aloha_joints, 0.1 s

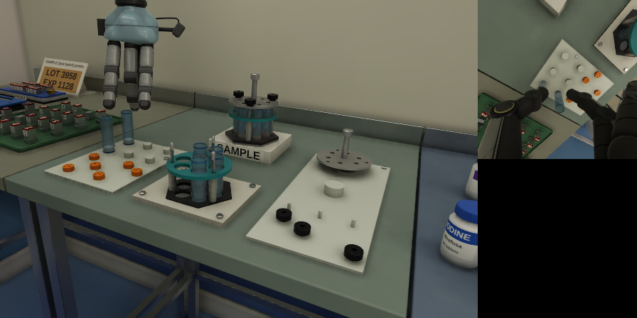R joints -6 73 -17 109 81 16 79, 568 -99 122, -6 -2 -100, -94 -35 6, 33, tips 0 -29 176, 30 123 159, 0 27 178, -30 123 159. Torso joints 954. Camera -119 -462 295, 91 18 -37, 21 -98 4
[-0.102, 1.273, -0.303, 1.900, 1.416, 0.274, 1.372, 0.22, 0.000, -0.029, 0.176, 0.030, 0.123, 0.159, 0.000, 0.027, 0.178, -0.030, 0.123, 0.159, 0.954]

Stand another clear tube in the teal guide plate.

[-0.162, 1.281, -0.309, 1.864, 1.355, 0.289, 1.411, 0.22, 0.000, -0.029, 0.176, 0.030, 0.125, 0.157, 0.000, 0.027, 0.178, -0.030, 0.125, 0.156, 0.954]
